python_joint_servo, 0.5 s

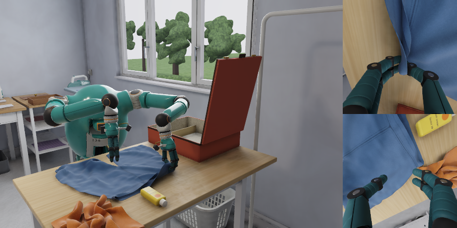R joints 117 38 -58 66 -102 103 -119, 639 -67 150, 13 -3 -99, 98 -16 14, 54, tips 0 -36 146, 12 35 147, -12 35 147. L joints 107 62 -74 89 -102 81 -112, 632 212 33, 24 7 -97, -94 -25 -25, 0, tips 0 10 145, 12 -2 145, -12 -2 146. Torso joints 356. Base. Camera 1778 -336 624, -87 42 -25, 44 90 -1
right.servo_j([2.049, 0.657, -1.020, 1.147, -1.776, 1.796, -2.074])
right.gripper.move(0.054)
right.move_thumb(0.000, -0.036, 0.146)
right.move_index(0.012, 0.035, 0.147)
right.move_middle(-0.012, 0.035, 0.147)
left.servo_j([1.861, 1.076, -1.285, 1.547, -1.779, 1.414, -1.962])
left.gripper.move(0.000)
left.move_thumb(0.000, 0.010, 0.145)
left.move_index(0.012, -0.002, 0.145)
left.move_middle(-0.012, -0.002, 0.146)
torso.move(0.356)
base.move(0.000, 0.000, 0.000)

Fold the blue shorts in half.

right.servo_j([2.107, 0.688, -1.153, 1.381, -1.614, 1.764, -1.633])
right.gripper.move(0.050)
right.move_thumb(0.000, -0.034, 0.146)
right.move_index(0.012, 0.032, 0.147)
right.move_middle(-0.012, 0.032, 0.147)
left.servo_j([1.859, 1.076, -1.285, 1.546, -1.780, 1.412, -1.962])
left.move_thumb(0.000, -0.015, 0.129)
left.move_index(0.012, 0.018, 0.134)
left.move_middle(-0.012, 0.018, 0.134)
